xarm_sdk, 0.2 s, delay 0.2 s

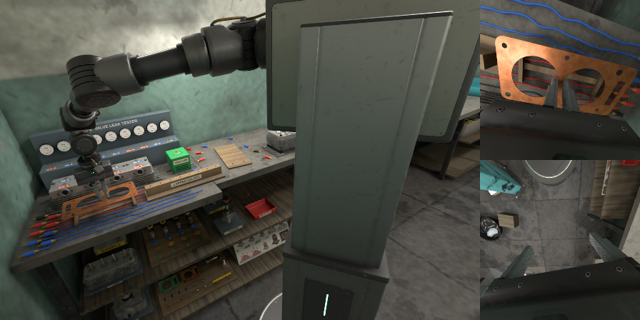R 450 -259 1103, 0 0 -100, 48 88 0, 110. L -91 776 866, 0 0 -100, -80 60 0, 10. Base. Camera -563 27 1341, 82 35 -45, 37 -93 -6
right.set_servo_cartesian([450.3, -259.0, 1103.1, -180.0, -0.2, 151.5])
right.set_gripper_position(850)
left.set_servo_cartesian([-91.2, 776.3, 866.0, 179.8, 0.2, -126.6])
left.set_gripper_position(78)
base.move(0.0, 0.0, 0.0)

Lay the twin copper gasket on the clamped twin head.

right.set_servo_cartesian([450.2, -260.1, 1102.8, -180.1, -0.2, 151.5])
left.set_servo_cartesian([-54.0, 748.9, 952.1, 180.1, 0.4, -128.1])
left.set_gripper_position(2)
